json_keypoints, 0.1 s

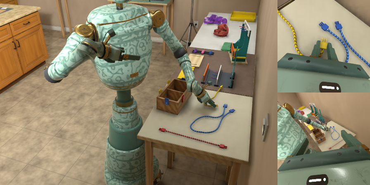R 413 -195 568, -7 93 -37, 100 8 0, 110. L 414 432 34, 33 62 -71, 88 -48 0, 24. Base. Camera 1370 -780 1068, -71 47 -53, 57 82 -3
{"right": {"points": [421.2, -305.6, 612.5, 347.9, -199.5, 567.9, 477.5, -189.5, 568.0]}, "left": {"points": [374.1, 356.8, 118.8, 433.4, 421.2, 33.9, 395.0, 442.0, 34.1]}, "base": [0.0, 0.0, 0.000]}

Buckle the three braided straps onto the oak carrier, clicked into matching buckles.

{"right": {"points": [420.9, -305.5, 612.6, 347.6, -199.4, 567.9, 477.2, -189.4, 568.1]}, "left": {"points": [374.4, 357.3, 141.3, 423.2, 427.7, 56.6, 405.5, 437.2, 56.6]}, "base": [0.0, -0.1, 0.000]}
